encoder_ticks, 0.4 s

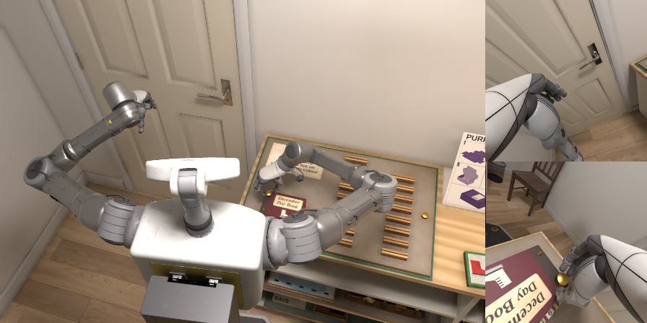R joints 51 49 -70 87 -74 55 108, 520 -105 94, 0 0 -100, -23 97 0, 29, tips 15 28 134, 26 74 136, 7 73 135, -11 43 68. L joints 39 69 -19 131 60 -94 55, 585 336 397, 0 0 -100, -100 0 0, 104, tips 9 10 133, 25 -112 135, 7 -113 135, -11 -113 131. Torso joints 822. Base. Camera -467 -243 1523, 61 14 -78, 15 -99 -6
2628,2602,1250,3036,1202,2672,3282,29,15,28,134,26,74,136,7,73,135,-11,43,68,2496,2828,1837,3534,2732,979,2672,104,9,10,133,25,-112,135,7,-113,135,-11,-113,131,822,0,0,2048

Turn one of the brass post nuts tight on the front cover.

2729,2477,1191,2864,1246,2999,2812,29,15,28,135,26,74,136,7,74,135,-11,44,71,2496,2828,1838,3535,2732,978,2672,104,9,10,133,25,-112,135,7,-113,135,-11,-113,131,822,0,0,2048
